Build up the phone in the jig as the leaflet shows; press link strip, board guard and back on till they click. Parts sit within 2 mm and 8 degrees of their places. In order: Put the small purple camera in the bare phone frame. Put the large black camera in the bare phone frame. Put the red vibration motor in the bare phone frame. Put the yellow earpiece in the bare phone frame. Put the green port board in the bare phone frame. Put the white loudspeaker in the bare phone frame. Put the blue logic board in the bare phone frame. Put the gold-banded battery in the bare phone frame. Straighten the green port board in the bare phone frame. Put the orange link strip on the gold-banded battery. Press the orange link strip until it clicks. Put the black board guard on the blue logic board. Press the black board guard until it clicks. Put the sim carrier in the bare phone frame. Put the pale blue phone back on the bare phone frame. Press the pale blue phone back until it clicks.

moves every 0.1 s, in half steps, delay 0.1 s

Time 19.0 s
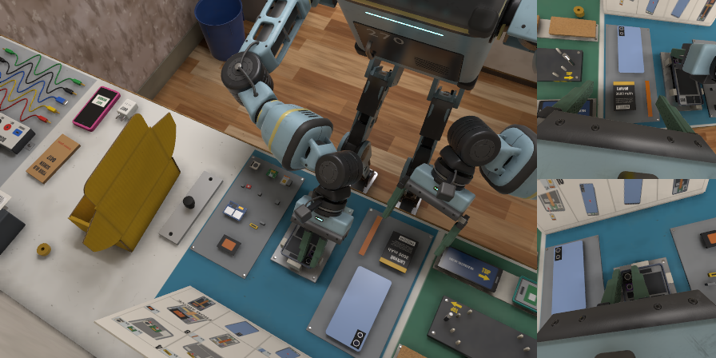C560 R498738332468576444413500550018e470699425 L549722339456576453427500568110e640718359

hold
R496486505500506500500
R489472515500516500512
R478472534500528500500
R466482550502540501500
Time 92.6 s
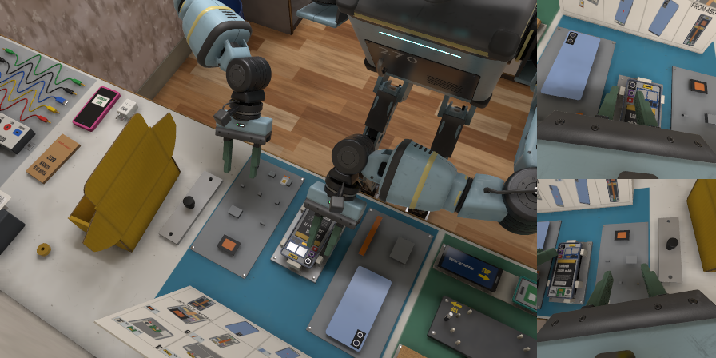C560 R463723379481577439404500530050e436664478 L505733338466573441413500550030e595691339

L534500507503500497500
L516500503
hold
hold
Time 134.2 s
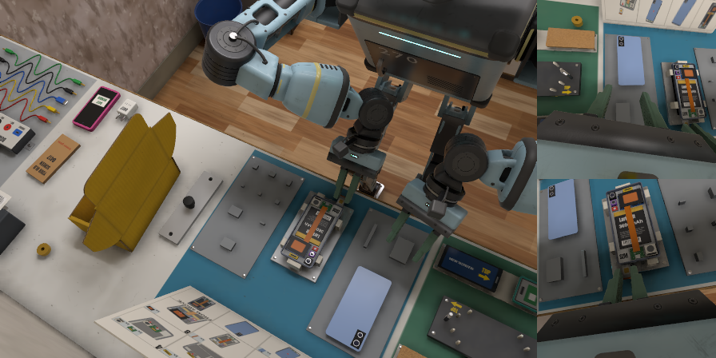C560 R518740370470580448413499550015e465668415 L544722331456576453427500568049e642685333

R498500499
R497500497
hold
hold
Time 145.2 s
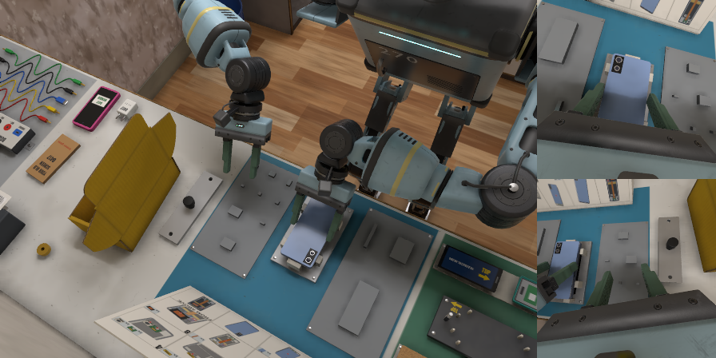C560 R463723379482577439404500529051e436664478 L500737349468576444413500550075e586695344

L500500500500500500504
hold
hold
hold
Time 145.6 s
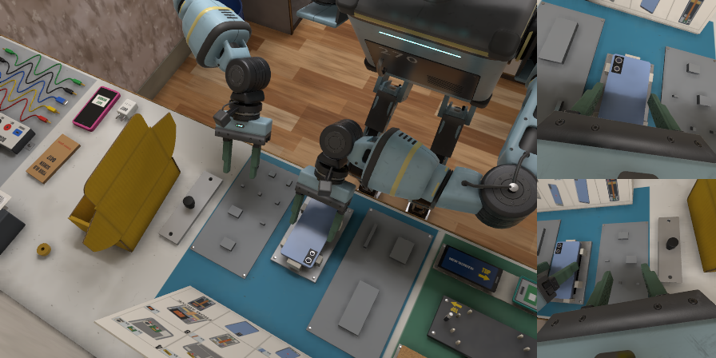C560 R463723379482577439404500529051e436664478 L500737349468576444413500550079e586695344

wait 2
L500494500
L500486500500500500460e502486496
L500488500500500500460
L500496500500500500460
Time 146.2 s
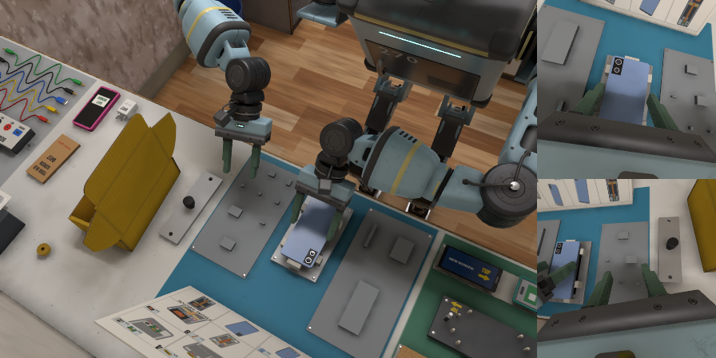C560 R463723379482577439404500529051e436664478 L500735349468576444413500550068e586694344

L500500500500500500460
L498500499500500500460
L498504499
L500506500
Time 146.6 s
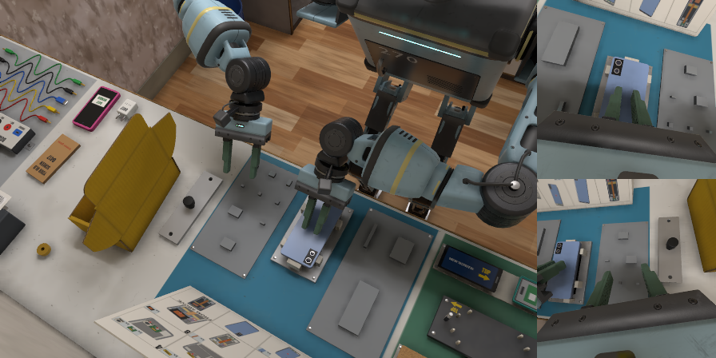C560 R463723379482577439404500529051e436664478 L500735349468576444413500550010e586693344

L500508500
L500508500
L500510500
L500514500
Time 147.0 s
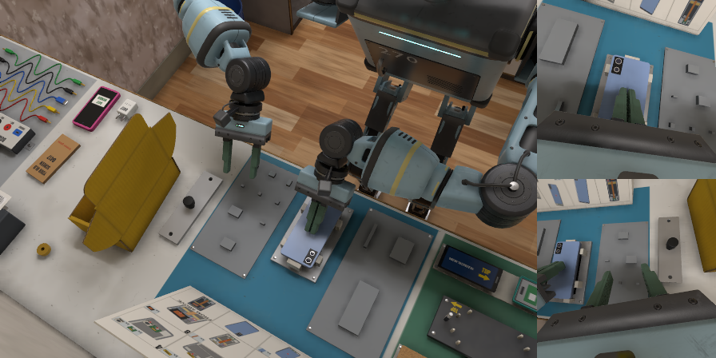C560 R463723379482577439404500529051e436664478 L500736349468576444413500550002e586694344

L502518501
L502522501
L502528501
L502532501
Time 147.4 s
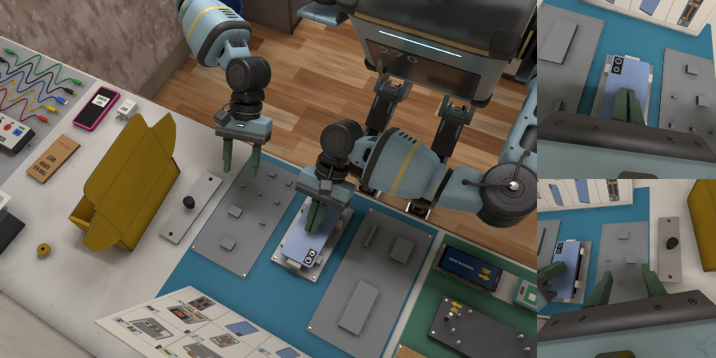C560 R463723379482577439404500529051e436664478 L500737349467575443413500550002e586695344

hold
hold
L500510500
L502492501506502496540
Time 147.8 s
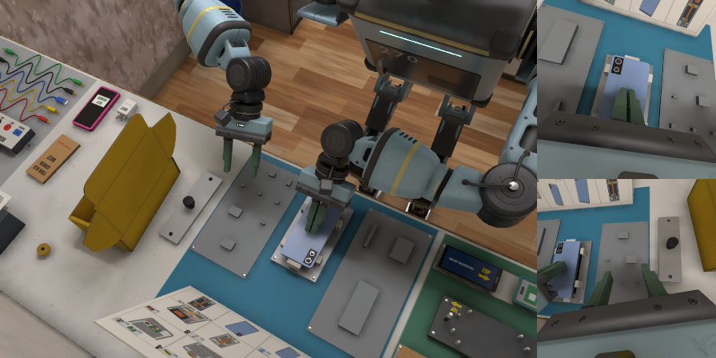C560 R463723380482577439404500529051e436664478 L500737349466574442413500550002e586695344

L507476499505502498540
L516464499502502501540
L536464499500506500540
L553464496500508500540
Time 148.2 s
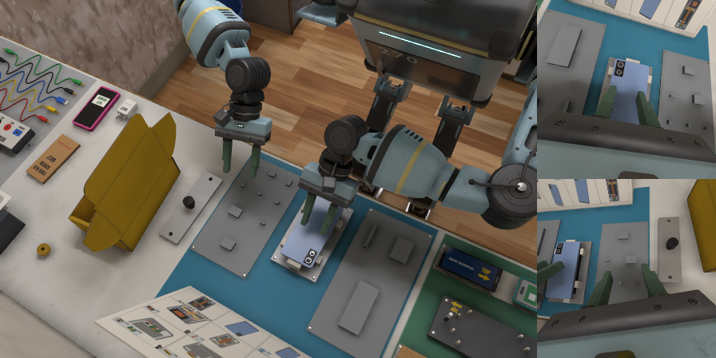C560 R463723379482577439404500529051e436664478 L502732349466576445414499552043e588693343

L565466492500510500540
L573466494501512498500e571476471
L577468496501512498500e576476473
L572468496500510500500e576480478
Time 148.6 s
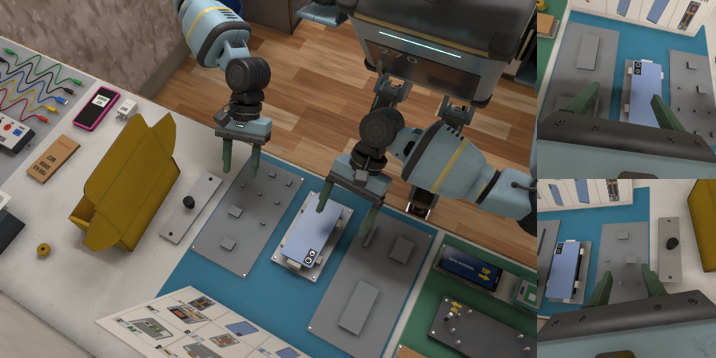C560 R463723379482577439404500529051e436664478 L517724348462576448419500558090e601688336

L563472496500508500500
L554476496501508498500
L541484497501506498500
L525490498
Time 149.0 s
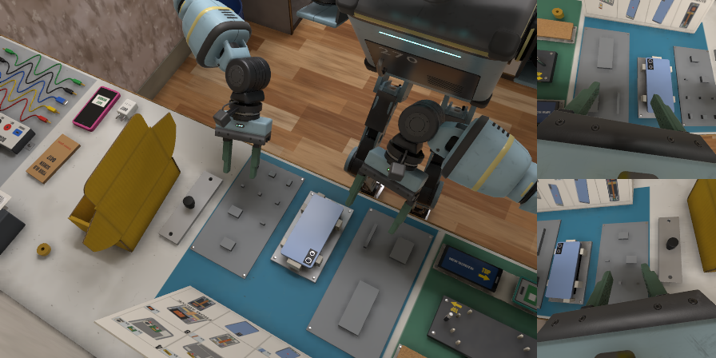C560 R463723379482577439404500529051e436664478 L531718347459576450423500564090e616685333

L512496499
hold
hold
L499500502500502500500
hold
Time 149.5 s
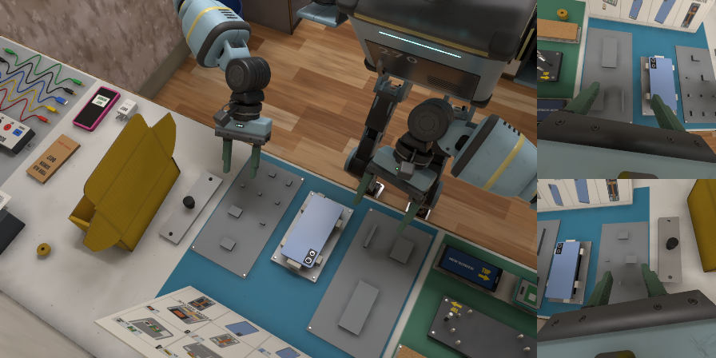C560 R463723379482577439404500529051e436664478 L533717347459576451423500564090e620684332

hold
hold
hold
hold
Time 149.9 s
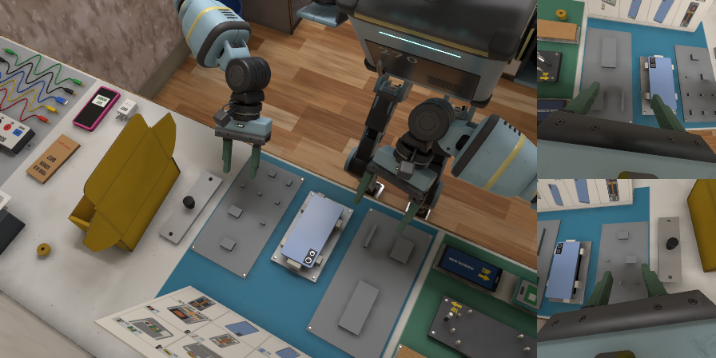C560 R463723379482577439404500529051e436664478 L533717347458576451424500565090e620684332

hold
hold
hold
hold
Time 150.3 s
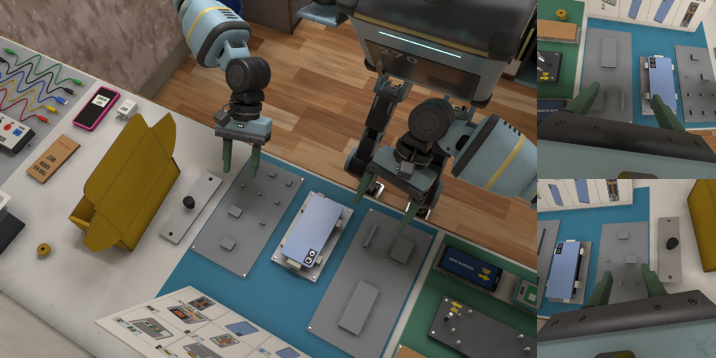C560 R463723379482577439404500529051e436664478 L533717347458576451424500565090e620684332

done
